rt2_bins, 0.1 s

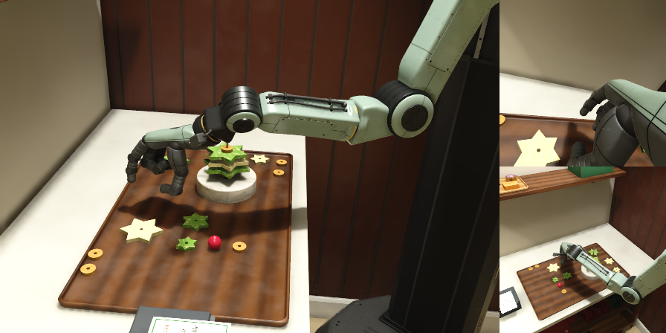R 607 -387 83, 29 -15 -94, 19 -96 21, 36, tips 22 23 129, 27 103 150, 8 52 90, -14 48 79. Base. Camera 1125 385 624, -64 -61 -47, -70 71 4

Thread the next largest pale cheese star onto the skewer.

0 137 136 117 126 128 124 177 128 128 128 128 128 128 128 128 128 128 128 128 128 128 128
